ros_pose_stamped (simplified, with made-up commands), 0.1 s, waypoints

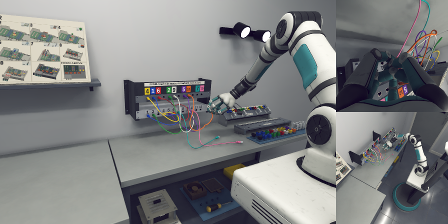R 694 -138 1026, 40 58 -71, 13 73 67, 11, tips 0 0 135, -14 5 115, 6 16 140, -10 20 143, 21 8 90. Base. Camera -106 509 1308, 88 -40 -27, -41 -91 2
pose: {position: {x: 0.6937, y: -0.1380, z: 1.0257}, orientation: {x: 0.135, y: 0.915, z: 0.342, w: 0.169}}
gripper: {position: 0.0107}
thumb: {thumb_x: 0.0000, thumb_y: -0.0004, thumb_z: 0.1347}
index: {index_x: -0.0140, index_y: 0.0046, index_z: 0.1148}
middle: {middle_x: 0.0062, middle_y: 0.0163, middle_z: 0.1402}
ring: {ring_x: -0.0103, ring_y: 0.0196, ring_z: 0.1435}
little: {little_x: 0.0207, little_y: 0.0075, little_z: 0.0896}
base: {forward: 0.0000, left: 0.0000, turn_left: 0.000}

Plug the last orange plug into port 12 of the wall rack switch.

pose: {position: {x: 0.7201, y: -0.1333, z: 1.0184}, orientation: {x: 0.126, y: 0.914, z: 0.350, w: 0.163}}
gripper: {position: 0.0000}
thumb: {thumb_x: 0.0000, thumb_y: 0.0139, thumb_z: 0.1209}
index: {index_x: -0.0192, index_y: 0.0058, index_z: 0.1066}
middle: {middle_x: 0.0045, middle_y: 0.0021, middle_z: 0.1337}
ring: {ring_x: -0.0069, ring_y: 0.0035, ring_z: 0.1349}
little: {little_x: 0.0202, little_y: 0.0069, little_z: 0.0935}
base: {forward: 0.0001, left: -0.0001, turn_left: 0.000}
